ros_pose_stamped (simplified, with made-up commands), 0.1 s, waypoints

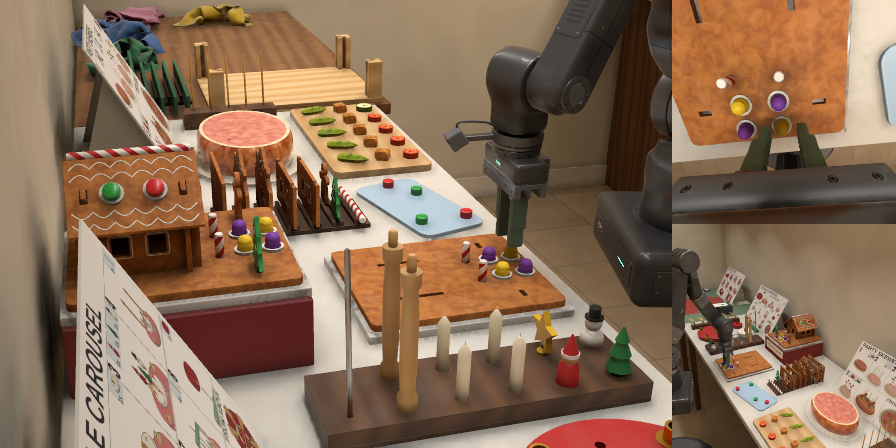R 353 115 61, 0 0 -100, 25 -97 0, 30. Base. Camera 562 1266 580, 3 -91 -40, -100 -3 0
pose: {position: {x: 0.3526, y: 0.1146, z: 0.0609}, orientation: {x: -0.992, y: -0.128, z: -0.001, w: 0.002}}
gripper: {position: 0.0299}
base: {forward: 0.0000, left: 0.0000, turn_left: 0.000}

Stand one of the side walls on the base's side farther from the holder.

pose: {position: {x: 0.3859, y: 0.0952, z: 0.0867}, orientation: {x: -0.999, y: -0.041, z: 0.003, w: 0.002}}
gripper: {position: 0.0199}
base: {forward: 0.0006, left: 0.0007, turn_left: 0.000}
